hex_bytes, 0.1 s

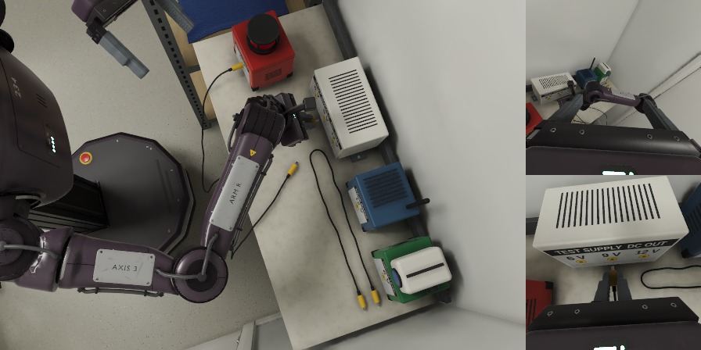R 111 1030 315, 57 80 19, 32 0 -95, 12. L -148 623 310, 68 42 -60, -46 -39 -80, 110. Camera 1082, 0 98 18, 100 0 0

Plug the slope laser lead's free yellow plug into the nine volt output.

82A804821800800800FF48017FD802800800800000
